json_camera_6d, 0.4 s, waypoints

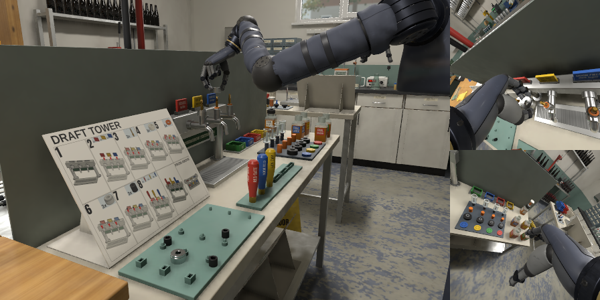R 632 -378 1423, 0 97 26, -65 -19 73, 96, tips 15 -12 123, 21 106 124, 4 106 125, -13 107 122, -28 104 102. L -32 -217 1175, 0 97 25, 99 -4 13, 24, tips 15 -25 124, 25 -63 126, 6 -65 125, -10 -42 56, -22 -42 51. Base. Camera 1233, 0 -97 -26
{"right": {"position": [0.632, -0.378, 1.423], "rotation": [-0.758, 0.172, -0.630, -0.653, -0.194, 0.732], "gripper": 0.096, "thumb": [0.015, -0.012, 0.123], "index": [0.021, 0.106, 0.124], "middle": [0.004, 0.106, 0.125], "ring": [-0.013, 0.107, 0.122], "little": [-0.028, 0.104, 0.102]}, "left": {"position": [-0.032, -0.217, 1.175], "rotation": [-0.135, -0.252, 0.958, 0.991, -0.038, 0.129], "gripper": 0.024, "thumb": [0.015, -0.025, 0.124], "index": [0.025, -0.063, 0.126], "middle": [0.006, -0.065, 0.125], "ring": [-0.010, -0.042, 0.056], "little": [-0.022, -0.042, 0.051]}, "base": [0.000, 0.000, 0.000]}

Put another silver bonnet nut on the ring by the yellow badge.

{"right": {"position": [0.632, -0.378, 1.422], "rotation": [-0.757, 0.172, -0.630, -0.653, -0.194, 0.732], "gripper": 0.096, "thumb": [0.015, -0.012, 0.123], "index": [0.021, 0.106, 0.124], "middle": [0.004, 0.106, 0.125], "ring": [-0.013, 0.107, 0.122], "little": [-0.028, 0.104, 0.102]}, "left": {"position": [-0.030, -0.217, 1.200], "rotation": [-0.137, -0.259, 0.956, 0.991, -0.035, 0.133], "gripper": 0.010, "thumb": [0.017, -0.039, 0.121], "index": [0.023, -0.055, 0.123], "middle": [0.006, -0.059, 0.123], "ring": [-0.010, -0.042, 0.056], "little": [-0.021, -0.041, 0.052]}, "base": [0.000, 0.000, 0.000]}
